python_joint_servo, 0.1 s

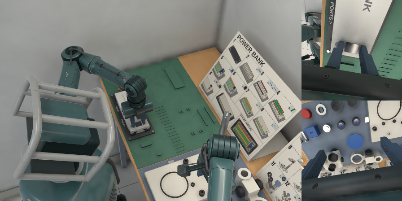R joints 141 42 -109 104 -50 98 -122, 376 -178 270, 0 0 -100, 0 100 0, 110. L joints 79 74 -75 134 91 -95 -30, 321 273 46, 0 0 -100, 100 0 0, 32. Torso joints 248. Base. Camera 85 -511 1125, 23 61 -76, 93 -36 -1
right.servo_j([2.464, 0.730, -1.911, 1.817, -0.881, 1.703, -2.124])
right.gripper.move(0.110)
left.servo_j([1.384, 1.287, -1.313, 2.339, 1.587, -1.666, -0.522])
left.gripper.move(0.032)
torso.move(0.248)
base.move(0.000, 0.000, 0.000)

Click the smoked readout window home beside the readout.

left.servo_j([1.392, 1.286, -1.306, 2.339, 1.598, -1.675, -0.521])
